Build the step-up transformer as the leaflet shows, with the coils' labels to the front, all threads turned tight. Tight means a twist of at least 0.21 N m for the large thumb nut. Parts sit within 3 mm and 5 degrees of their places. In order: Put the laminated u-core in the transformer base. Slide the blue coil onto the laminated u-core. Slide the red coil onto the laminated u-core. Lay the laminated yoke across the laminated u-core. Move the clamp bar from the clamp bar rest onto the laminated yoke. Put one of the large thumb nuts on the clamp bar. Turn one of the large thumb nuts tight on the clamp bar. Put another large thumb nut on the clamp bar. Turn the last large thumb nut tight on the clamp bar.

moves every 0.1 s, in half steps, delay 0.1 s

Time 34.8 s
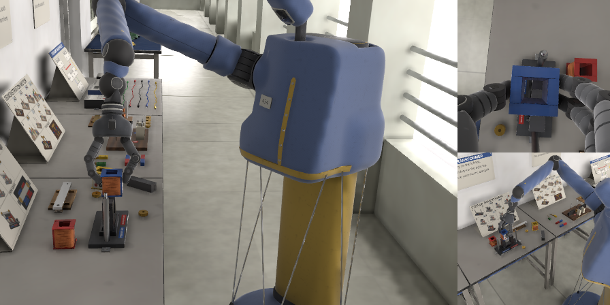C520 R422653616505592460401500488052t500463676i515537677m485537678e400546754

Re499504497
hold
hold
R503508502
R506520501498502499500
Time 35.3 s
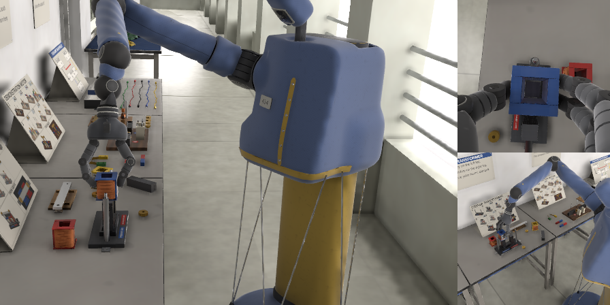C520 R421654614504592460401500488052t500463676i515537677m485537678e400547753

R506524501
R503522502
R503528502
R503538502
R503546499
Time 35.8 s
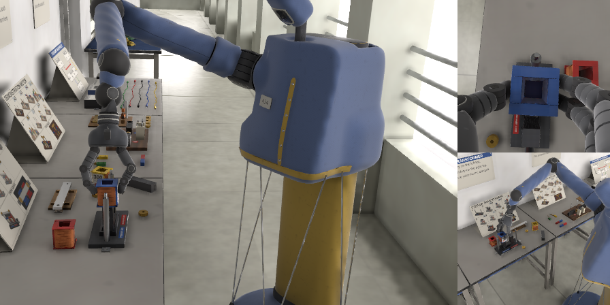C520 R422661615505591459401500489052t500463676i515537677m485537678e398552753

R503550499
R502550501
R502544501e495520490
R504532500
R504518500
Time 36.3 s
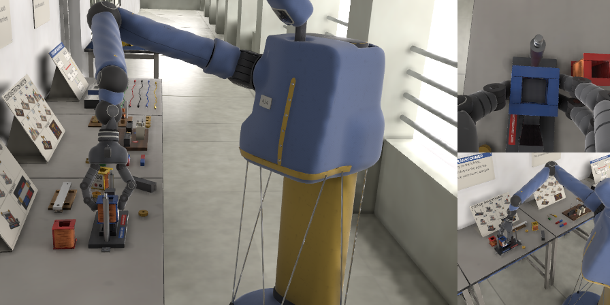C520 R421674615505591459401500489052t500463676i515537677m485537678e396558750

R502508501
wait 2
Rt500515497i500488498m500487498
Rt500501500i500499500m500499500
Rt500499500i500501500m500501500
Rt500498500i500503500m500503500
Rt500497500i500504500m500504500
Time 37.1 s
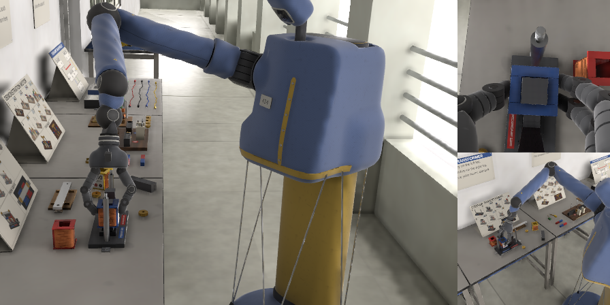C520 R421675615505591459401500489056t500460676i515539678m485539678e396559750

Rt500494500i500506500m500506500
Rt500493500
R504498500t500495500
R504494500t500497500i500503500m500503500
R503474499
